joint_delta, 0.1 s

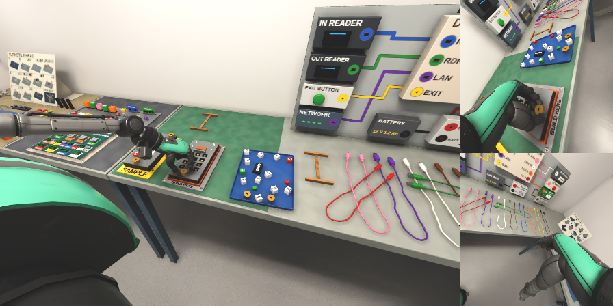R joints 118 106 -67 134 -89 103 -137, 288 -398 363, -1 1 -100, 94 -34 -1, 96, tips 15 -12 123, 21 106 124, 4 106 125, -13 107 122, -28 104 102. L joints 41 102 -64 107 120 -31 -43, 389 438 52, -1 -1 -100, -86 50 0, 16, tips 16 -31 124, 24 -62 126, 6 -61 125, -10 -40 62, -21 -39 56. Torso joints 320. Base. Camera 96 47 505, 64 43 -64, 54 -84 -3

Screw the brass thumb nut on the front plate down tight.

R500499500500500501501500 L548427497390599310211485t500484495i499508497m500507497r500499499l500499499
